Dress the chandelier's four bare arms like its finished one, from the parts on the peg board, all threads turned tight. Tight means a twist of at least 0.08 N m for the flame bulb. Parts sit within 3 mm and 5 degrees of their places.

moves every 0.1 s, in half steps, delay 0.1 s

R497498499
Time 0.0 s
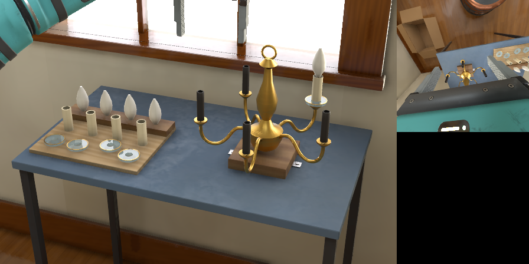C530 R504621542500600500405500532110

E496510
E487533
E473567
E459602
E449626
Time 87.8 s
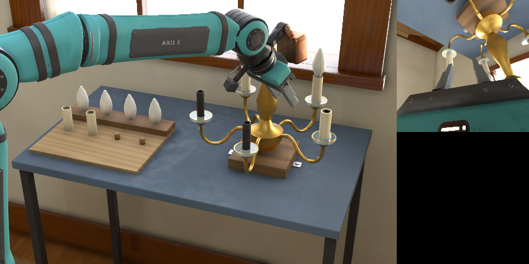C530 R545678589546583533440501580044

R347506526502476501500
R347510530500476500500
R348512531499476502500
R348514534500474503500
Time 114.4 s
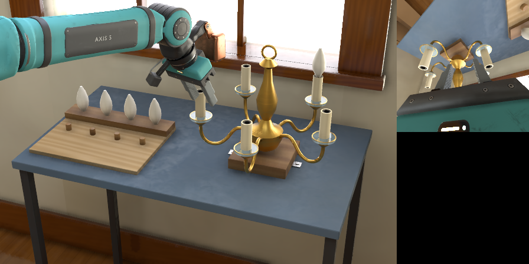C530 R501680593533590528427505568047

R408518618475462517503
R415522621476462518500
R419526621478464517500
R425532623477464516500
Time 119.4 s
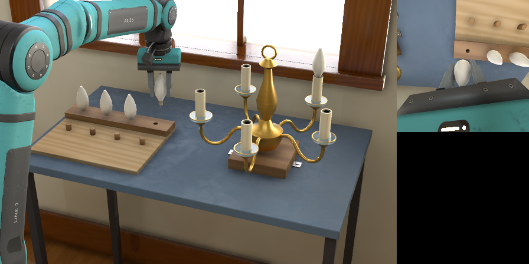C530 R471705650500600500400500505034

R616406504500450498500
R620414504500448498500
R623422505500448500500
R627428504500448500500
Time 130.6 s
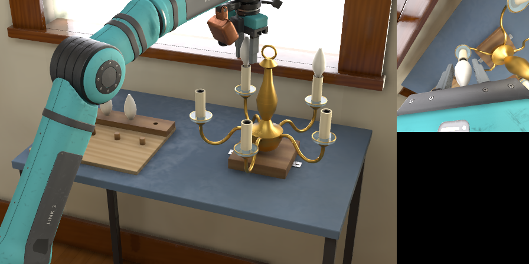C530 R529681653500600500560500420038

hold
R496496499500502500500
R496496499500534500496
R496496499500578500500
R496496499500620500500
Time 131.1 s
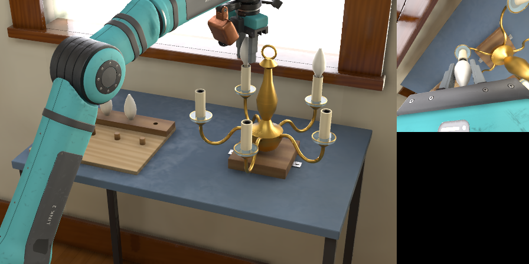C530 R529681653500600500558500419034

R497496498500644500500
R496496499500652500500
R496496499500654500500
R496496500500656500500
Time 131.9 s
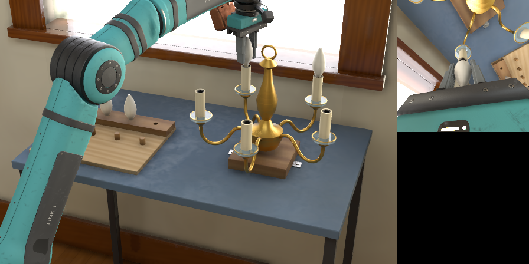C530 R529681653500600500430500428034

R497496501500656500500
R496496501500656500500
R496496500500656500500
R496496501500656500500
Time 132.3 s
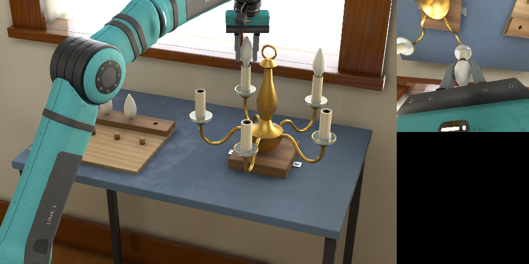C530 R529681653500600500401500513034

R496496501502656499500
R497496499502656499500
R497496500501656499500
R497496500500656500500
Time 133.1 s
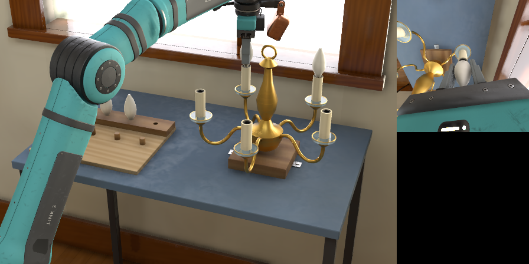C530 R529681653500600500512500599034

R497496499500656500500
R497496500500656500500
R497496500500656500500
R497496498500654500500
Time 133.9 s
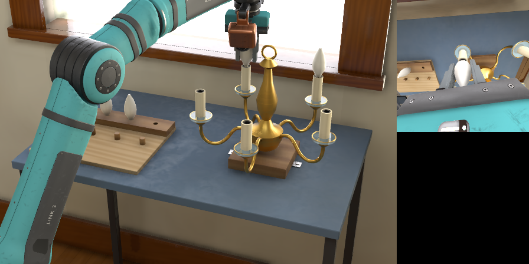C530 R529681653500600500596500472034

hold
hold
hold
hold
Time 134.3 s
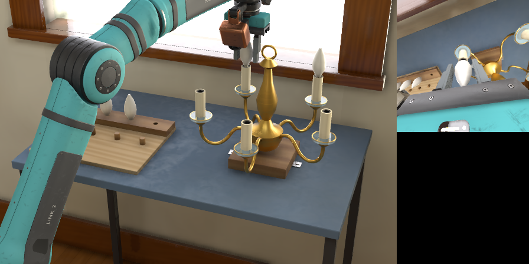C530 R529681653500600500590500457044

R497496499500454500500
R497496499500408500500
R497496499500366500500
R498498499500352500500
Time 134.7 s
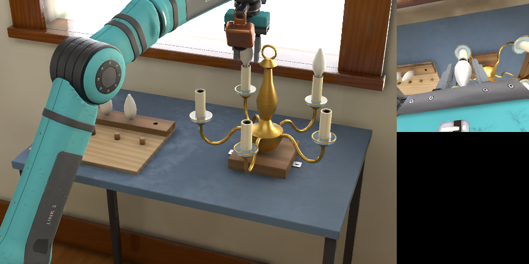C530 R529681653500600500598500482044

R496496498500346500500
R496498498500346500500
R496496499500346500500
R498496499501346498500
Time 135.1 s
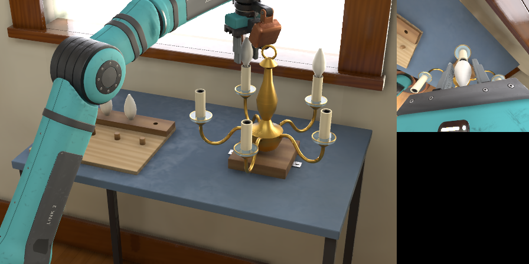C530 R529681653500600500581501559044

R499496499501346499500
R497496500502344499500
R497496497500344500500
R498498498500346500500
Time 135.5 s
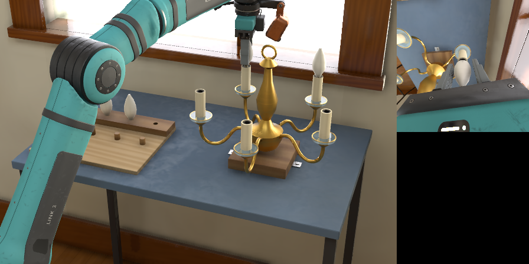C530 R529681653500600500511500599044

R498498498500346500500
R498498500500346500500
R496496498500346500500
R497496498500346500500
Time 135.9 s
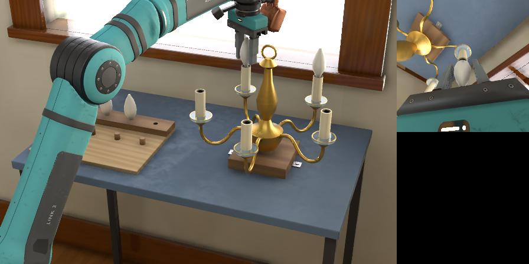C530 R529681653500600500434500575044

R497496497500346500500
R499496498500346500500
R497496499500346500500
R498498500500346500500
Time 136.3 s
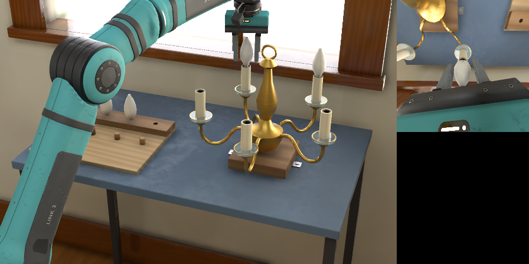C530 R529681653500600500400500502044

R498498500500344500500
R498498499500344500500
R498496499500344500500
R497496497499346502500
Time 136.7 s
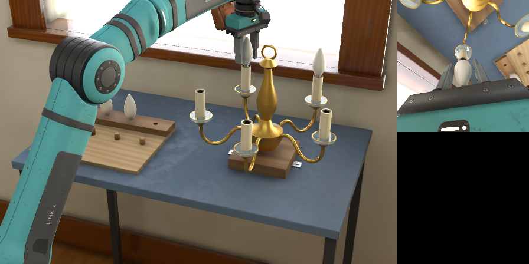C530 R529681653501600500431500428044

R496496498498346501500
R497498499498346501500
R498498499500346500500
R498496498500354500500
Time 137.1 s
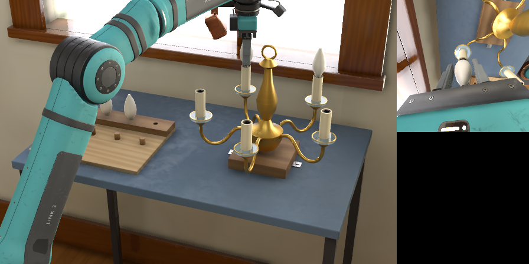C530 R529681653500600500496500400044

R498496498500392500500
R496496499500436500500
hold
R497496500500492500487
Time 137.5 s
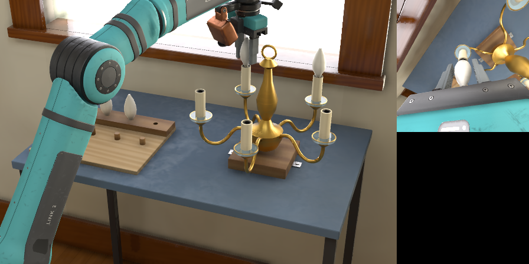C530 R529681653500600500558500418044

R498496499
hold
hold
R497498500500508500500
R497498500500546500496
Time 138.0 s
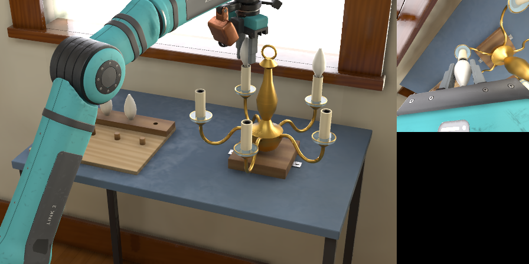C530 R529681653500600500561500421034

R497498500500592500500
R497498501500630500500
R498498499500648500500
R498498499500654500500
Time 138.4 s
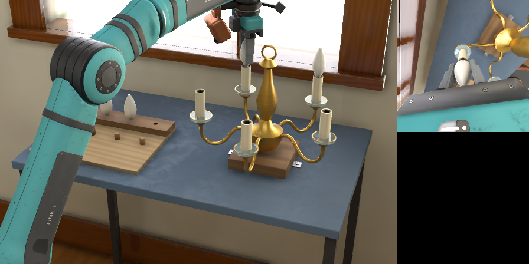C530 R529681653500600500520500402034

R498498500500654500500
R498498500500654500500
R497498499500656500500
R497498499500656500500
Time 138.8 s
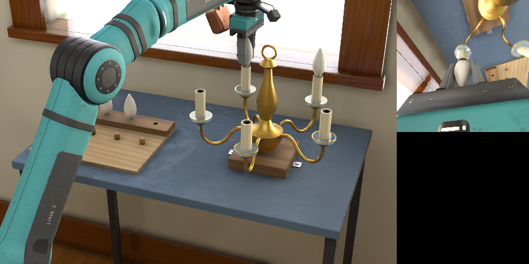C530 R529681653500600500442500419034

R497498500500656500500
R497498500500656500500
R496498498500654500500
R496498499500654500500
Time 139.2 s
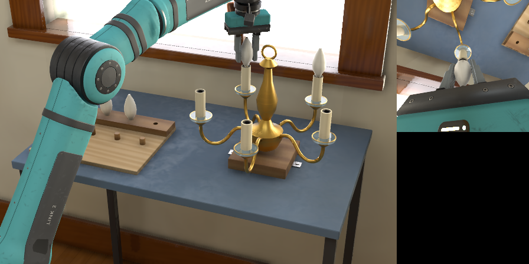C530 R529681653500600500402500479034

R496498500500654500500
R496498499500654500500
R497498499500654500500
R497498500500654500500
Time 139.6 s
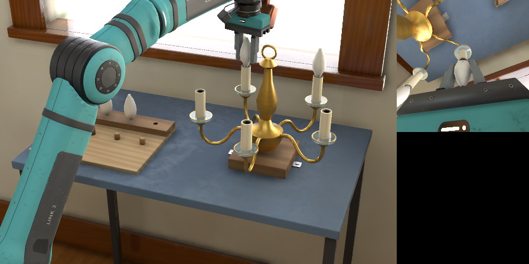C530 R529681653500600500425500566034

R497498500500654500500
R496498500500656500500
R496498499500656500500
R496498499500654500500
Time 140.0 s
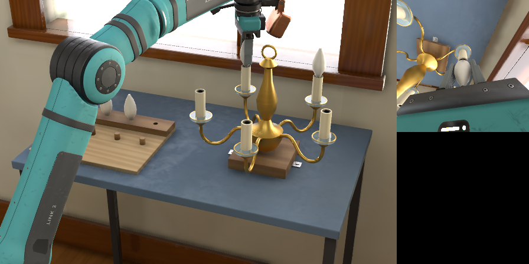C530 R529681653500600500497500600034

R496498500500654500500
R496498499500654500500
R497498499500654500500
R497498500500654500500
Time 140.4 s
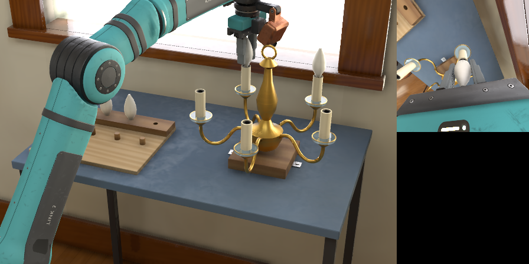C530 R529682653500600500572500569034

R497498500500654500500
R496498500500654500500
R496498499500648500500
R496498500500608500500
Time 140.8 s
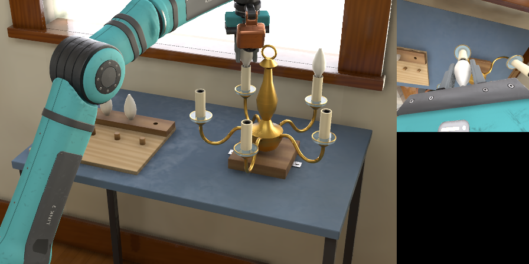C530 R529682653500600500600500494034

R496498501500564500510
hold
hold
hold
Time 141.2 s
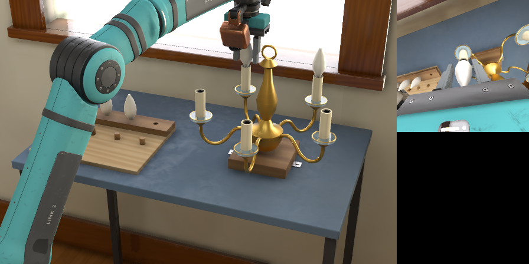C530 R528682654500600500591500458044

R498496496
hold
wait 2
R497496499500456500500
R497496499500412500500
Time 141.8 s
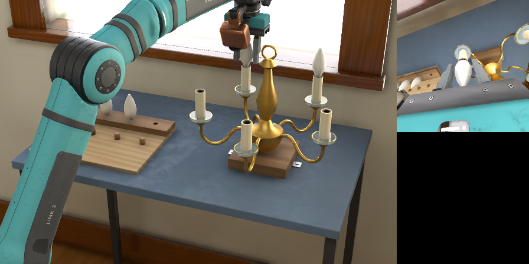C530 R529682653500600500591500458044

R497496499500374500500
R498498499500360500500
R498498498500356500500
R498498500500356500500
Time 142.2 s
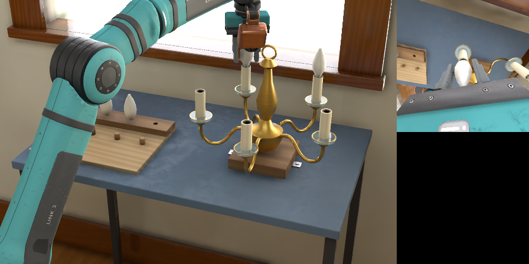C530 R529682653500600500598500519044

R498496499500354500500
R498496499501354498500
R497496497501354498500
R496496498502354499500
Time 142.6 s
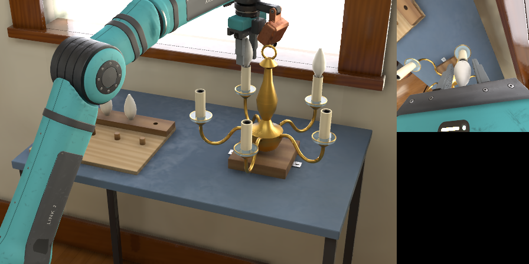C530 R529682653500600499564501577044

R496496497500354500500
R497498499500354500500
R498498498500354500500
R498496500500354500500
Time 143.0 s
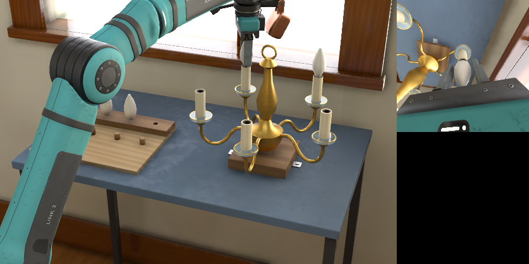C530 R529682653500600500482500598044

R498496499500354500500
R498496499500354500500
R498498499500354500500
R497496497500354500500
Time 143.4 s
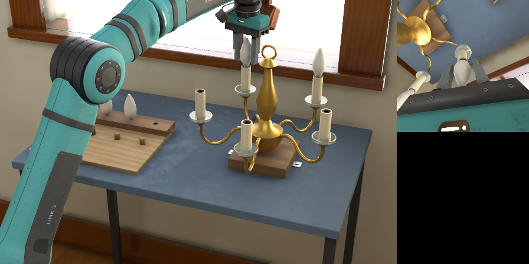C530 R529682653500600500418500557044

R496496497500354500500
R497496499500354500500
R498496498500354500500
R498498500500354500500
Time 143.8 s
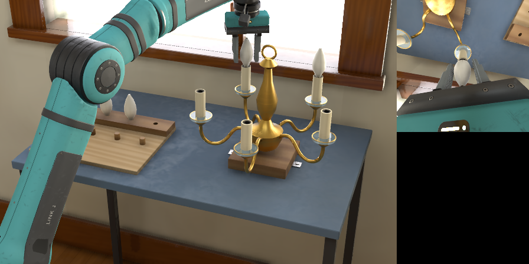C530 R529682653500600500402500482044

R498498499500356500500
R496498498500362500500
R497496498499398502500
R497496497498440501500
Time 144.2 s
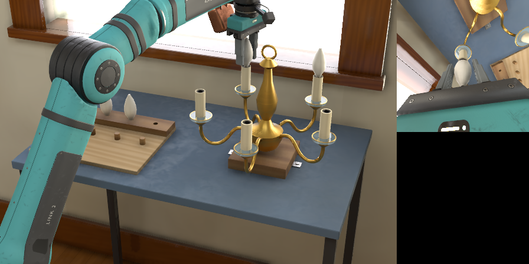C530 R529682653501600500442500419044

R497496499
R497498499500494500486
hold
R497496499
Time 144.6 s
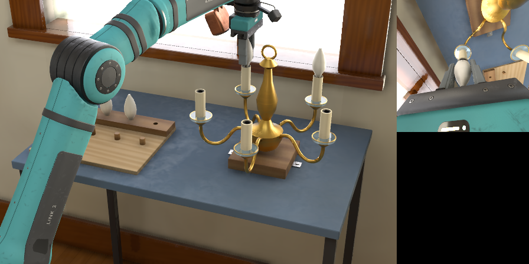C530 R529682653500600500457500410034

hold
R497496499500506500500
R497496499500540500500
R497496499500582500500
R497496499502616499500
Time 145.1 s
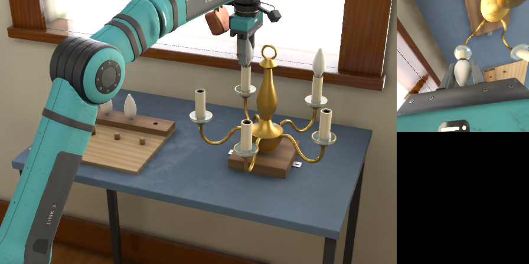C530 R529682653500600500453500412034

R497496499502632499500
R497496500501636499500
R498496499500638500500
R498496499500638500500
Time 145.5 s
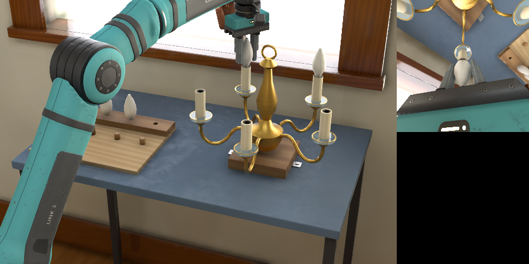C530 R529682653500600500409500458034

R498496500500638498500
R496496498500638498500
R496496499500638498500
R497496499500638500500
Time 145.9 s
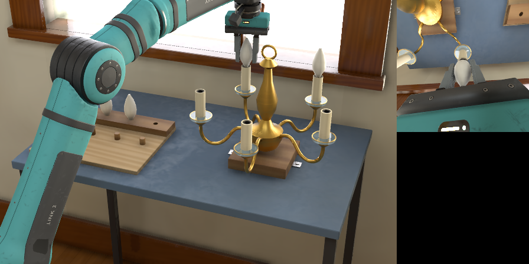C530 R529682653500600500405500530034

R497496499500638500500
R496496498500638500500
R496496499500638500500
R496496500500632500500
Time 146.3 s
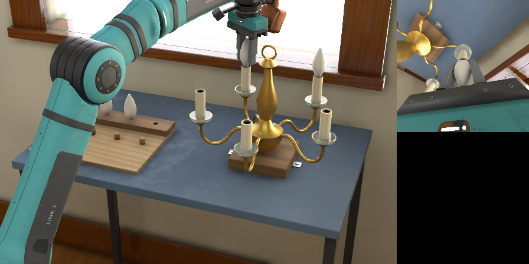C530 R529682653500600500450500587034

R496496499500624500500
R496496499500616500500
R496496500500608500500
R496496499500578500500
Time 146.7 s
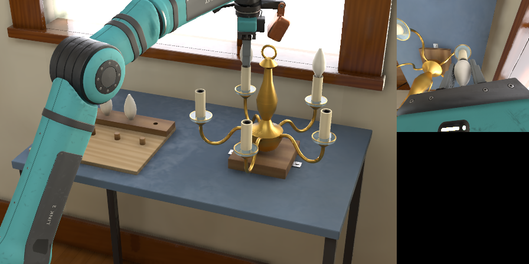C530 R529682653500600500516500599034

R496496499500546500500
hold
hold
hold
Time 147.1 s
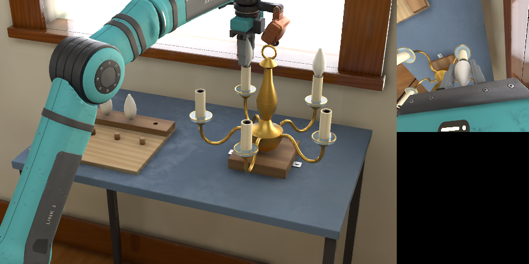C530 R529682653500600500548500588034

hold
R497496499500502500517
hold
hold
hold
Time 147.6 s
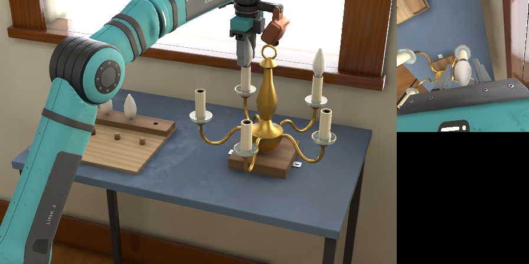C530 R528682653500600500549500587051

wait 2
R497480499
R497460499
R497432499
R497414499
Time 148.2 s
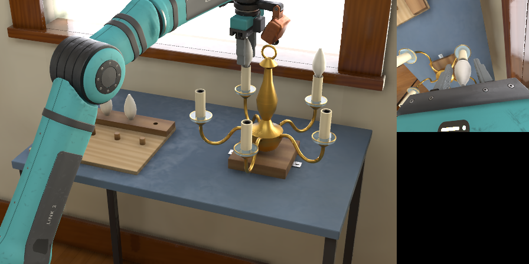C530 R529680653500600500549500587051

R496408497
R494412497500498500500
R478430498500492500500
R457454501500486500500
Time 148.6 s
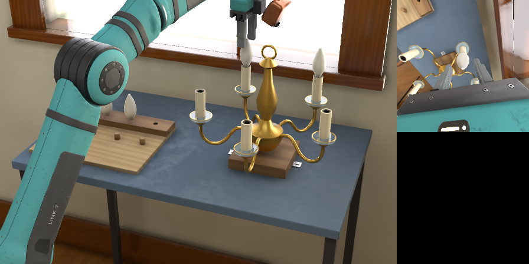C530 R529669653500600500549500587051

R424482503500474500500
R395504503500466500500
R379522503500458500500
R375534503500454500500
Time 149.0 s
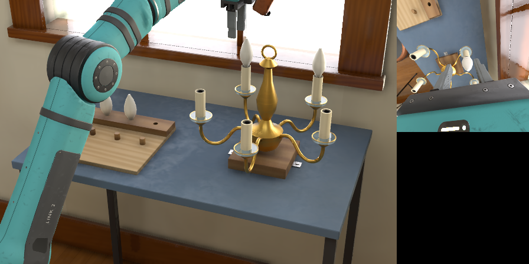C530 R522663654500600500541500591051

R378542503500452500500
R382546503500450500500
R388546502500450500500
R389548503500450500500
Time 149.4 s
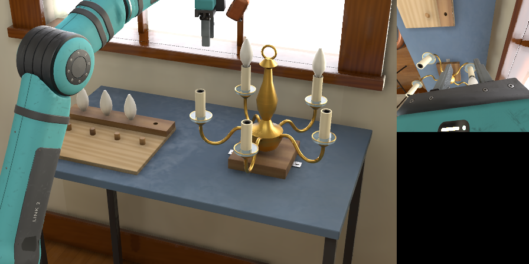C530 R501669655500600500515500599051

R392548503500450500500
R394550503500450500500
R394552504502450500500
R395554503502450500500
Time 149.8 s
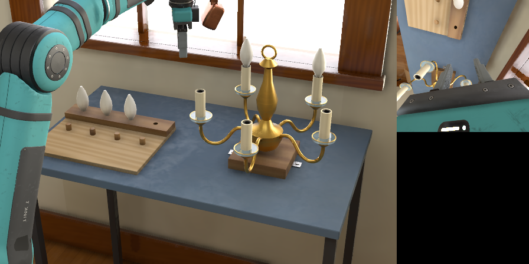C530 R487676655500600499491501600051

R391558503500450500500
R392562502500452500500
R389568504500452500500
R388574503500452500500
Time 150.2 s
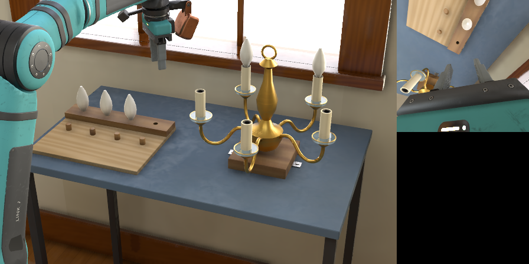C530 R468686656501600500462501592051

R401574502500458500500
R418568501502466501500
R447560501501478503500
R471548499500486503500
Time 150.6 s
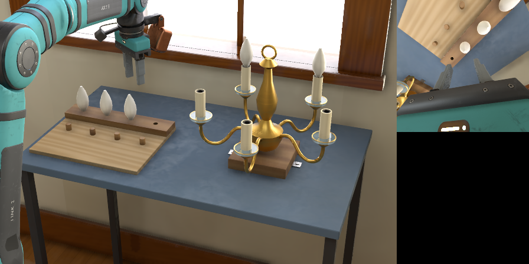C530 R452698657501600500441501581051

R488530499
hold
hold
hold
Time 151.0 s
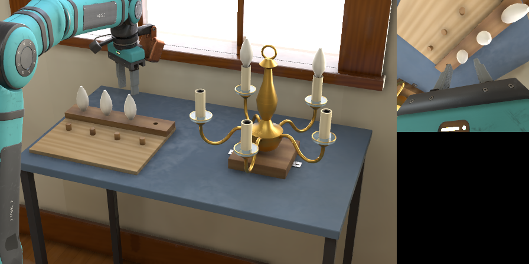C530 R449704657500600500436500577051

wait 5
R501498498
hold
hold
R501514498
R501532496
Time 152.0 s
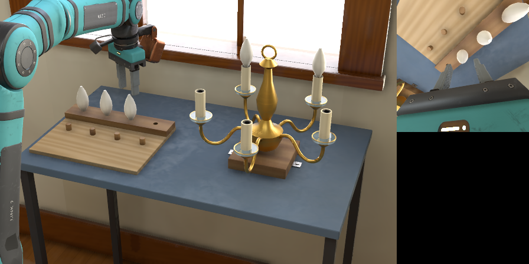C530 R449704657500600500436500577051

R501558496
R501572496
R500578497
R501572498
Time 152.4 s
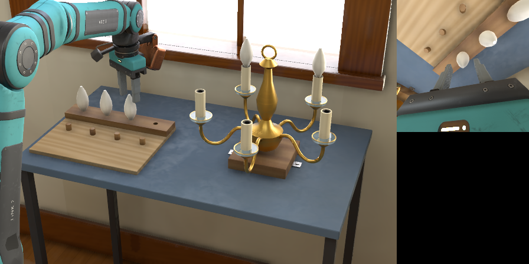C530 R449711657500600500436500577051

R500558497
R498542499501502498500
R498526499
hold
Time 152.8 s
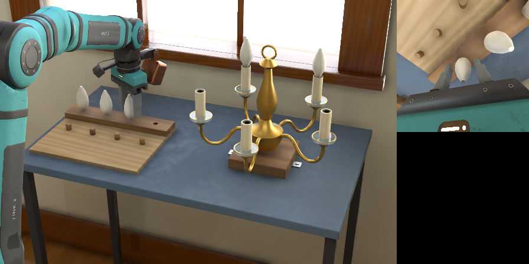C530 R449721657500600500436500577051

hold
R500498497500500500480
R500498497
hold
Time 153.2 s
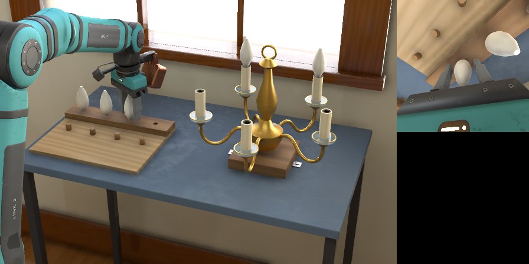C530 R449724657500600500437500578051

hold
hold
R498498499500500500497
R498498499500500500497
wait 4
R500480500
R500460497
R501434496500498500500
